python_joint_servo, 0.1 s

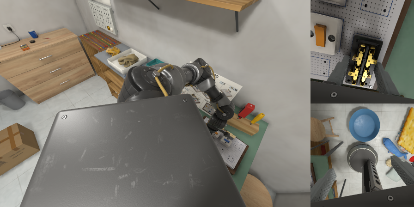R joints 167 61 -135 140 -83 40 -162, 310 -399 545, 0 0 -100, -64 -77 0, 110. L joints 63 42 -104 90 -57 -20 -101, 444 326 61, 0 1 -100, -83 -56 0, 50. Torso joints 933. Base. Head 80 52. Camera 63 74 822, 11 60 -79, 98 -17 0
right.servo_j([2.909, 1.056, -2.359, 2.444, -1.455, 0.700, -2.834])
right.gripper.move(0.110)
left.servo_j([1.095, 0.726, -1.823, 1.564, -0.995, -0.348, -1.766])
left.gripper.move(0.050)
torso.move(0.933)
base.move(0.000, 0.000, 0.000)
head.move(1.395, 0.911)

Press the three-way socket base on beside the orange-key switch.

right.servo_j([2.910, 1.055, -2.359, 2.445, -1.455, 0.700, -2.832])
left.servo_j([1.086, 0.720, -1.826, 1.546, -0.983, -0.348, -1.778])
left.gripper.move(0.040)
